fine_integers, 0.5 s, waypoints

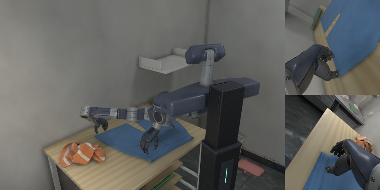R 198 241 863, 1 -1 -100, -22 98 -1, 45, tips 15 17 124, 21 77 125, 4 77 125, -12 77 122, -27 79 109. L 556 453 864, 29 7 -95, -26 96 -1, 45, tips 15 -17 124, 21 -77 125, 4 -77 125, -12 -78 122, -27 -79 109. Base. Camera -875 757 1735, 84 -37 -39, -41 -91 -3
19786,24129,86311,-3400,31179,-122,4536,1479,1654,12424,2098,7693,12527,406,7688,12497,-1242,7729,12176,-2731,7943,10905,55615,45329,86414,-3804,28149,493,4524,1479,-1651,12417,2095,-7693,12526,415,-7656,12495,-1239,-7787,12165,-2728,-7939,10906,0,0,0

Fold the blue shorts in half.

19197,25202,85692,-3879,31123,-16,4506,1547,1641,12386,2095,7685,12611,406,7683,12501,-1245,7711,12174,-2709,8013,10909,55767,45908,85644,-3445,28089,481,4514,1471,-1634,12364,2093,-7688,12610,415,-7650,12498,-1242,-7768,12162,-2707,-7999,10906,1,3,0
